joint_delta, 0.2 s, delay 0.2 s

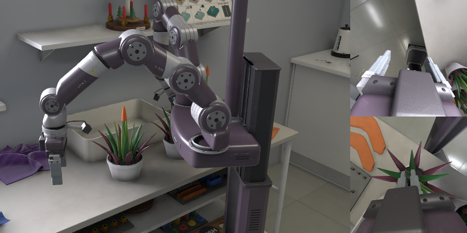R joints 65 21 26 136 126 -30 5, 39 -355 207, -51 13 -85, 25 97 0, 13. L joints 6 38 8 84 0 51 -6, 523 238 283, 0 0 -100, 0 -100 0, 94. Torso joints 794. Base. Camera 338 1351 922, -13 -91 -39, -99 13 2

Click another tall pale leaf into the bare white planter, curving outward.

R509493499506497508493512 L500499499500500502500500 B500500500
